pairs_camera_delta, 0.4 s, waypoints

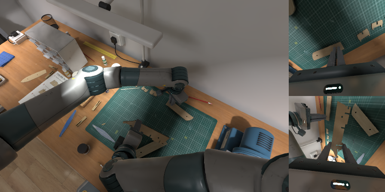R -37 136 597, 13 -26 96, -44 85 29, 47. L 156 37 782, 8 43 90, -53 -75 40, 4. Base. Camera 763, -2 -46 -89

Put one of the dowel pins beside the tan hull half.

R: position x=+0 y=+0 z=+0 grip=-10 | L: position x=+1 y=+3 z=+7 rotation rx=+0.0 ry=+0.2 rz=+0.4 grip=-3 | base forward=+0 left=+0 turn_left=+0.0
